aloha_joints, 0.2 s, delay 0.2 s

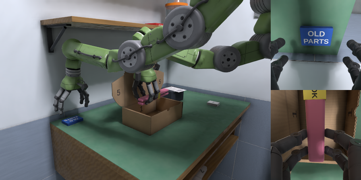R joints -43 -3 64 49 109 145 -20, 445 65 121, 11 -19 -98, -99 -1 -11, 24, tips 18 -19 146, 18 21 146, -18 21 146, -18 -19 146. L joints 7 41 11 46 148 105 53, 698 271 76, 19 1 -98, -5 100 0, 110, tips 18 63 147, 18 -63 147, -18 -63 147, -18 63 147. Torso joints 685. Base. Camera -45 675 366, 65 -72 -26, -74 -67 1
[0.122, 0.718, 0.187, 0.802, 2.577, 1.831, 0.920, 0.87, 0.018, 0.063, 0.147, 0.018, -0.063, 0.147, -0.018, -0.063, 0.147, -0.018, 0.063, 0.147, -0.744, -0.055, 1.109, 0.850, 1.907, 2.529, -0.342, 0.19, 0.018, -0.019, 0.146, 0.018, 0.021, 0.146, -0.018, 0.021, 0.146, -0.018, -0.019, 0.146, 0.685, 0.000, 0.000, 0.000]

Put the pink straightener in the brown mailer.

[0.122, 0.716, 0.188, 0.804, 2.576, 1.833, 0.919, 0.87, 0.018, 0.063, 0.147, 0.018, -0.064, 0.147, -0.018, -0.063, 0.147, -0.018, 0.063, 0.147, -0.733, 0.047, 0.820, 0.926, 2.115, 2.287, -0.143, 0.07, 0.018, 0.000, 0.137, 0.018, -0.007, 0.133, -0.018, -0.008, 0.133, -0.018, 0.009, 0.133, 0.685, 0.000, 0.000, 0.000]
